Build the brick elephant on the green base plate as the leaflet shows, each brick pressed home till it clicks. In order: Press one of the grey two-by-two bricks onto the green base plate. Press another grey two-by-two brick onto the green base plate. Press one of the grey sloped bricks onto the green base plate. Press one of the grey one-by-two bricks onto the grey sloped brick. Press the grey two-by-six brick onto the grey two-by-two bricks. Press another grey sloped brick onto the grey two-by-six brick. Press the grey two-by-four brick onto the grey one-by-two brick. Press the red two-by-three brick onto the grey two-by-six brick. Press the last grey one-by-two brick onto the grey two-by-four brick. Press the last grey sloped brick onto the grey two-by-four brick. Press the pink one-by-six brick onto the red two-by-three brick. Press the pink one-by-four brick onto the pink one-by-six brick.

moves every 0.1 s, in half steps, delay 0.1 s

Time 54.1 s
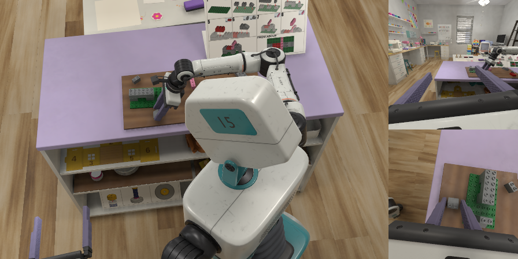C558 R460842481458591496490500600042e563780490 L405780358486509599598484515128e465827278

R500500500500500500460
R500500500500500500460
R500500500500500500464
hold
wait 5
R500482500
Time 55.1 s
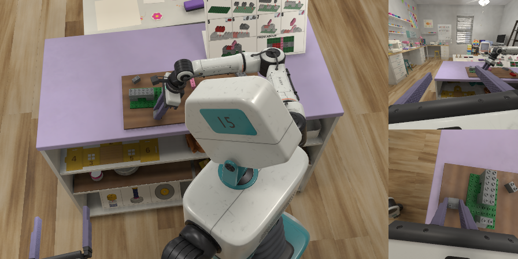C558 R460842481458591496490500600031e563780490 L405780358486509599598484515128e465827278

R498462503
R485440513
R468432528500502500500
R450448545501504498500
R434472555500504500500
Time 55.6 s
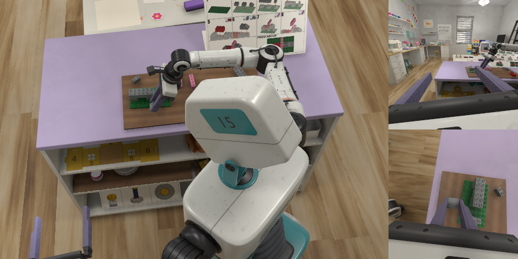C558 R455828486458591496491500600031e556775490 L405780358486509599598484515128e465827278

R429488561500506500500
R433498559502506501500
R445500548
R460502535503504502500
R480510520
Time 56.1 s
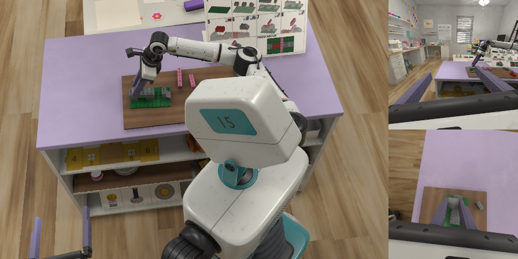C558 R438826500458591497495501600031e538774486 L404780358486509599597484515128e465827278

R494516508
R500512503
hold
R500502500
hold
